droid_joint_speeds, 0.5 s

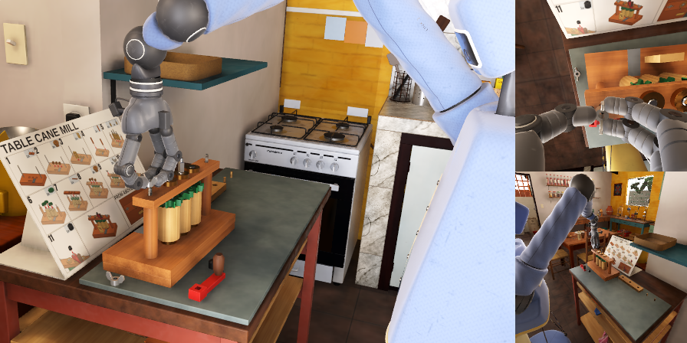R joints 141 -10 -117 90 -53 50 -77, 635 286 208, -1 -2 -100, 2 -100 2, 6, tips 0 -18 158, 15 11 160, -15 11 160. Torso joints 509. Base. Camera -29 1018 573, 47 -82 -32, -85 -52 6

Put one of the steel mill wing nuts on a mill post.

[-0.01, 0.01, 0.00, 0.01, 0.01, -0.02, 0.01, 1.00, 0.000, 0.000, 0.000, 0.000, 0.000, 0.000, 0.000, 0.000, 0.000, 0.000, 0.000, 0.000, 0.000]
